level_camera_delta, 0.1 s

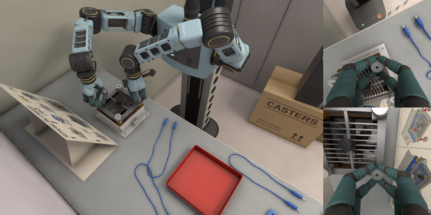R -298 696 592, 0 100 0, -60 0 -80, 2, tips 19 -10 131, 19 8 131, -19 9 131, -19 -8 130. L -126 695 609, 0 100 0, 45 0 -90, 4, tips 19 10 131, 19 -10 131, -19 -9 131, -19 10 131. Base. Camera 806, -3 78 62, 100 3 0

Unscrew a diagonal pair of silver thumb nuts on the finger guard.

R500499500500579500511t500496500i500507500m500507500r500492501 L500501500500579500512t499506500i500495500m500495501r500504500 B500500500
